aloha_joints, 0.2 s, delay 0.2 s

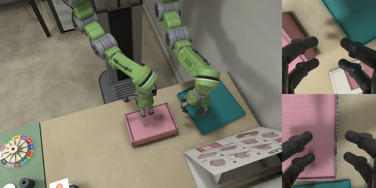R joints -20 0 68 47 115 154 -46, 517 -40 908, 0 0 -100, -100 0 0, 45, tips 19 -30 146, 18 31 147, -18 31 147, -18 -31 147. L joints -3 18 54 43 115 153 -1, 596 167 926, 0 0 -100, 50 87 0, 31, tips 18 23 146, 18 -23 147, -18 -23 146, -18 23 146. Torso joints 674. Base. Camera 925 -188 1826, -46 15 -88, 30 95 1
[-0.060, 0.308, 0.944, 0.759, 2.013, 2.676, -0.023, 0.24, 0.018, 0.023, 0.146, 0.018, -0.023, 0.147, -0.018, -0.023, 0.146, -0.018, 0.023, 0.146, -0.346, 0.006, 1.183, 0.823, 1.999, 2.696, -0.799, 0.36, 0.019, -0.030, 0.146, 0.018, 0.031, 0.147, -0.018, 0.031, 0.147, -0.018, -0.031, 0.147, 0.674, 0.000, 0.000, 0.000]

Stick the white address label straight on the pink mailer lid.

[-0.094, 0.346, 0.894, 0.768, 2.026, 2.660, 0.025, 0.17, 0.018, 0.019, 0.146, 0.018, -0.019, 0.147, -0.018, -0.018, 0.146, -0.018, 0.019, 0.146, -0.341, 0.012, 1.139, 0.853, 1.937, 2.537, -0.837, 0.29, 0.018, -0.027, 0.147, 0.018, 0.026, 0.147, -0.018, 0.025, 0.147, -0.018, -0.026, 0.147, 0.674, 0.000, 0.000, 0.000]
